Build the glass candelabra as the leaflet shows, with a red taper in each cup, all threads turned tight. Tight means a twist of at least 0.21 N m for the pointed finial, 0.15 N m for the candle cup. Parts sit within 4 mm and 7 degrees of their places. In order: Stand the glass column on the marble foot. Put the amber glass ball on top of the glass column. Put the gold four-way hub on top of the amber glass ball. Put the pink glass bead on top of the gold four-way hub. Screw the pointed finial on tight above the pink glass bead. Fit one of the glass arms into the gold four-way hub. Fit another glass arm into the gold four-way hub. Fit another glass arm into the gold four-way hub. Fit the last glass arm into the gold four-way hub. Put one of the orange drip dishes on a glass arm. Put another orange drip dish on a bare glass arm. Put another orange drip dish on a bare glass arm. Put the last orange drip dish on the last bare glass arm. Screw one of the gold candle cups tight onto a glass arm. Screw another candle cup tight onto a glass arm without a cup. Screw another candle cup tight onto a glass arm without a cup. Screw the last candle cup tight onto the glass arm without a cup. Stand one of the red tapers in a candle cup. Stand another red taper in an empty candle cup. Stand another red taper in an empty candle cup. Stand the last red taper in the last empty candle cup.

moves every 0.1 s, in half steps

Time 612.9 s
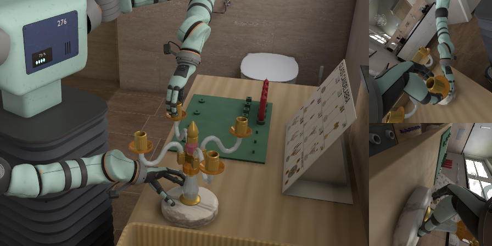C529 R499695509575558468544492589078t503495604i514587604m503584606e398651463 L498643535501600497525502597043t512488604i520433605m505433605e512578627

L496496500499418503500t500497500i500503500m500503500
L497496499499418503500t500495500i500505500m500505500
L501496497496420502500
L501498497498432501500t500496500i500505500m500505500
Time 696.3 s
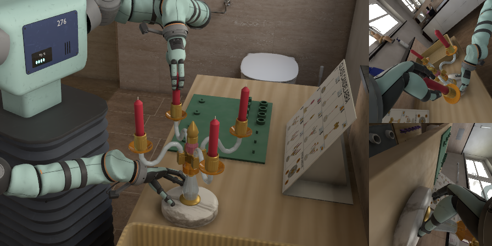C529 R499695509575558468545492589078t503495603i513587605m503584606e398651464 L496626536503600494477506597028t512482605i520441605m505440605e512607628

R498498496t510501502i504497501m501501500 L500484500
R493484499t510498501i504499501m501503500 L500468500
R478474509t508496500i502502500m500505500 L497452499
R456470520t505495499i502505499m500505500 L498440501t501502500i499498500m500498500
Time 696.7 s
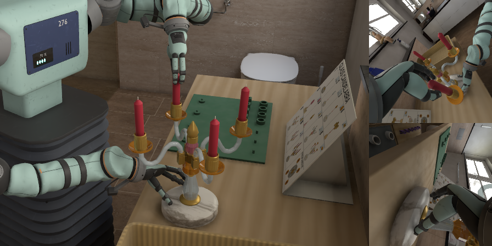C529 R498692509574559468545493589080t511493604i517585606m504587606e397650462 L497621536502600494477506597028t512482605i520441605m505440605e513602627

R435470531 L513436507500496500500t501507500i499492500m500492500e503464496
R424472536 L532444515501490502500t500513500i500487500m500487500
R422482540 L560474525503484501500t500514500i500486500m500486500
R426492540t500499500 L582504532503478501500
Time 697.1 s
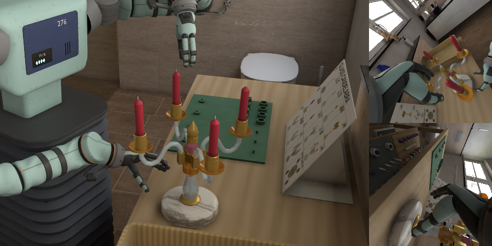C529 R482687517574559467545493589081t513490603i518589604m503590606e386654462 L505610539502600495471505595051t513492605i520429606m506428605e512596630

R437496535 L591514537503476501500
R448496529 L591512541503476501500
R459498521 L588506545503476501500
R472498512 L585502548502474499500e488504524
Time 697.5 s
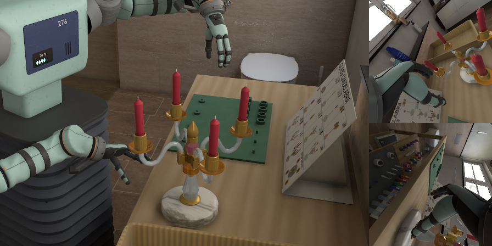C529 R470686523574559467545493589081t513489603i518589604m504590606e377658465 L525613548501600497454503589061t513497605i520424605m506424605e509596639

R485498506 L585502551502474499500
L584502554503474501500
L577504553504474500500
L568506550504476500500
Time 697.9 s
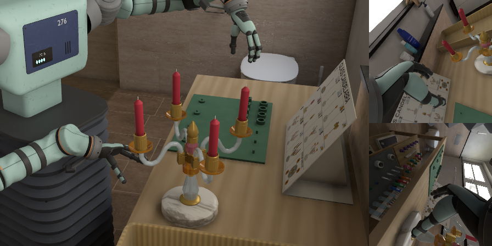C529 R469687524574559467545493589081t513489603i518589604m504590606e375658466 L543614559500600499437501578061t513498605i520424605m506424605e507596644

L551514539502482499500
L531524525502488499500
L513526512502494499500
L502522504
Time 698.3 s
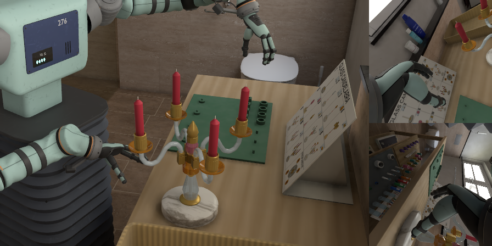C529 R469687524574559467545493589081t513489603i518589604m504590606e375658466 L552619566499600500430500572061t513498605i520424605m506424605e506597646

L497512499
hold
hold
hold
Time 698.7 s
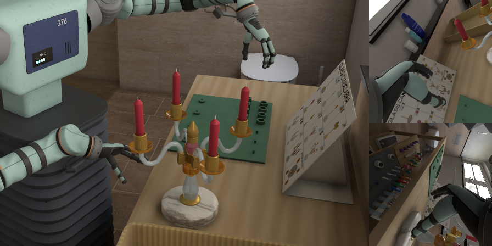C529 R469687524574559467545493589081t513489603i518589604m504590606e375658466 L552621566500600500430500572061t513498605i520424605m506424605e505598646

hold
hold
L496496500
hold
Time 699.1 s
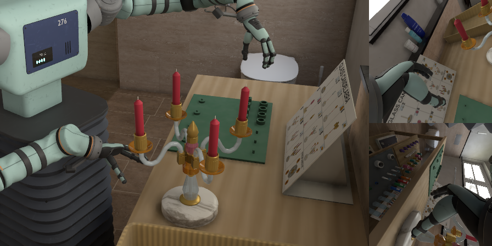C529 R469687524574559467545493589081t513489603i518589604m504590606e375658466 L552621566500600500430500572061t513498605i520424605m506424605e505598646

L496496500
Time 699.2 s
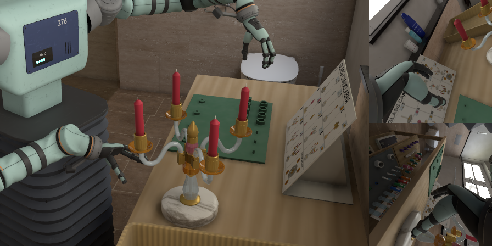C529 R469687524574559467545493589081t513489603i518589604m504590606e375658466 L552621566500600500430500572061t513498605i520424605m506424605e505598646

hold
hold
hold
hold
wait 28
done
